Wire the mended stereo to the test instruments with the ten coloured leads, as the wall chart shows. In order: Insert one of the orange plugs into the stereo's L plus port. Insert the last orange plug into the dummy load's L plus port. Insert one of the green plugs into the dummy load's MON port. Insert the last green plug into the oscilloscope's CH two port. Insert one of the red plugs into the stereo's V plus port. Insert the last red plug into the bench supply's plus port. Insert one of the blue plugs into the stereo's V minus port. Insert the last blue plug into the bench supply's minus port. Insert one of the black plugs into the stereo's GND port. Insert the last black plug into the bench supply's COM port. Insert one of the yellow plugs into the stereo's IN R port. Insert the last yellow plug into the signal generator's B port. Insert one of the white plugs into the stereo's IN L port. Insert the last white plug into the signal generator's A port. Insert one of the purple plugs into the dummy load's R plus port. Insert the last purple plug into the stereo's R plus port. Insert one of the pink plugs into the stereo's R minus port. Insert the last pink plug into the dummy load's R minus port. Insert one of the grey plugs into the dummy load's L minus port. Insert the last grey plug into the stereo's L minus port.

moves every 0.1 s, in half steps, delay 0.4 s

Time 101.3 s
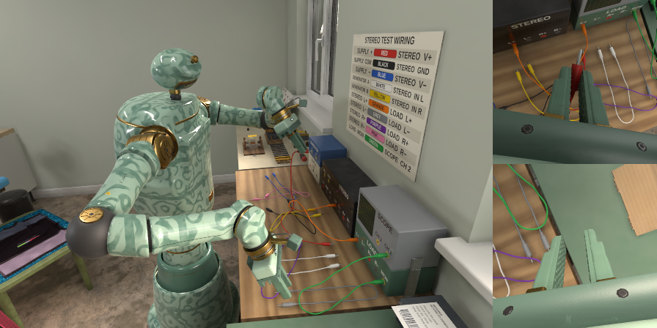C524 R516639376541591495486500401022e425578359 L544590479551582474454500411010e522582556

L502428499494500492500e496446501
L500438500497500492500e493448505
L501444502497500492500e492454503
L500444500495500493500e493462500
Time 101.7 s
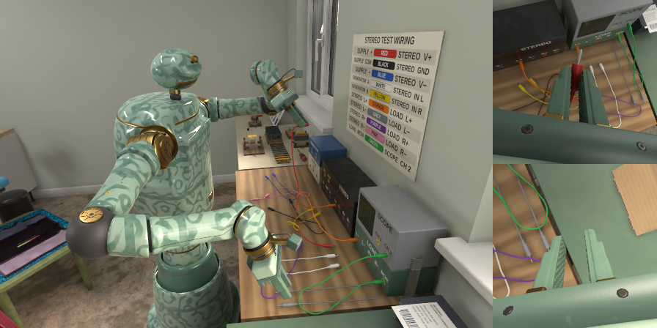C524 R516640376541591495486500401022e425578359 L544567480558577471455500411010e523565555

L500444500495500493500e493466493
L502444499498498494500e491466491
L500442500497498492500e491468491
L500440500497500492500e490468493
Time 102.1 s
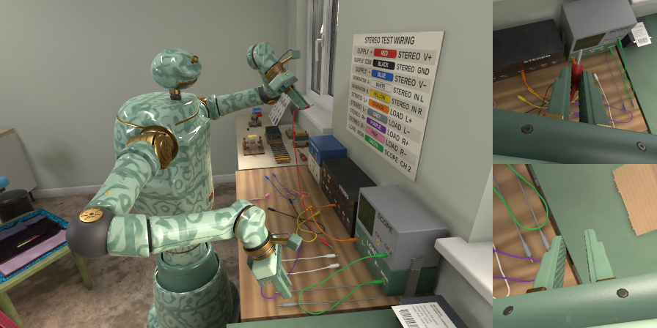C524 R516639376541591495486500401022e425578359 L544553479562573469455500410010e522554555

L501430502496500491500e487462489
L501414502496498491500e483458487
L500400500495498489500e479452481
L502392499493500487500e476452473
